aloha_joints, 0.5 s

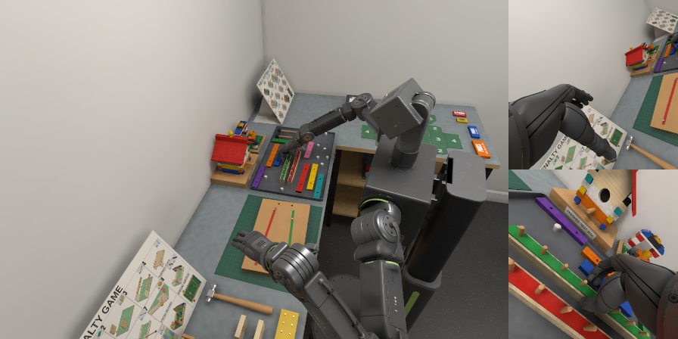R joints 86 62 -120 82 79 -20 19, 567 -386 815, 0 -1 -100, 98 20 0, 29, tips 13 19 104, 20 60 105, 5 60 105, -8 34 55, -18 33 50. L joints 128 116 -84 127 110 -75 -6, 331 401 1181, 32 -13 -94, -86 37 -34, 81, tips 13 10 103, 18 -89 104, 3 -90 105, -11 -90 102, -24 -88 86. Torso joints 720. Base. Camera 90 776 1845, 38 -65 -66, -89 -45 -7
[2.237, 2.028, -1.466, 2.219, 1.915, -1.313, -0.108, 1.00, 0.013, 0.010, 0.103, 0.018, -0.089, 0.104, 0.003, -0.090, 0.105, -0.011, -0.090, 0.102, -0.024, -0.088, 0.086, 1.495, 1.084, -2.092, 1.427, 1.381, -0.355, 0.334, 0.36, 0.013, 0.019, 0.104, 0.020, 0.060, 0.105, 0.005, 0.060, 0.105, -0.008, 0.034, 0.055, -0.018, 0.033, 0.050, 0.720, 0.000, 0.000, 0.000]

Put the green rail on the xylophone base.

[2.237, 2.028, -1.466, 2.219, 1.915, -1.313, -0.108, 1.00, 0.013, 0.010, 0.103, 0.018, -0.089, 0.104, 0.003, -0.090, 0.105, -0.011, -0.090, 0.102, -0.024, -0.088, 0.086, 1.474, 1.076, -2.092, 1.413, 1.370, -0.335, 0.344, 0.36, 0.013, 0.019, 0.104, 0.020, 0.060, 0.105, 0.005, 0.060, 0.105, -0.009, 0.034, 0.055, -0.018, 0.033, 0.050, 0.720, 0.000, 0.000, 0.000]
